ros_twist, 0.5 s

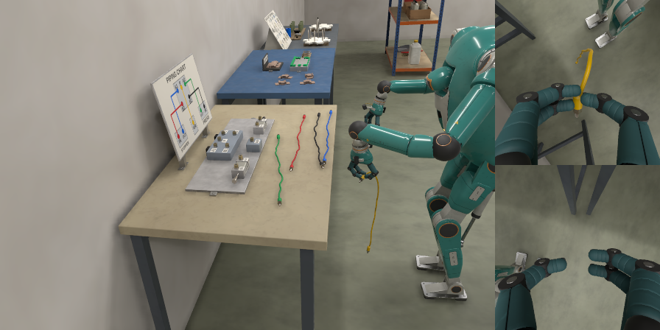R 379 -379 682, 25 9 -96, 35 -94 0, 28, tips 0 -23 130, 12 22 131, -12 22 131. L 438 253 749, -14 -20 -97, -84 54 1, 2, tips 0 12 129, 12 -3 131, -12 -11 131. Base. Camera 540 1715 1604, 22 -85 -48, -98 -21 -8

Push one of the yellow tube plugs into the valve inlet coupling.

right_twist: {linear: {x: 0.000, y: 0.000, z: 0.000}, angular: {x: 0.00, y: 0.00, z: 0.00}}
right_gripper: {position: 0.028}
right_thumb: {thumb_x: 0.000, thumb_y: 0.000, thumb_z: 0.000}
right_index: {index_x: 0.000, index_y: 0.000, index_z: 0.000}
right_middle: {middle_x: 0.000, middle_y: 0.000, middle_z: 0.000}
left_twist: {linear: {x: 0.000, y: 0.000, z: 0.000}, angular: {x: 0.00, y: 0.00, z: 0.00}}
left_gripper: {position: 0.000}
left_thumb: {thumb_x: 0.000, thumb_y: 0.000, thumb_z: 0.000}
left_index: {index_x: 0.000, index_y: 0.000, index_z: 0.000}
left_middle: {middle_x: 0.000, middle_y: 0.000, middle_z: 0.000}
cmd_vel: {linear: {x: 0.000, y: 0.000}, angular: {z: 0.000}}
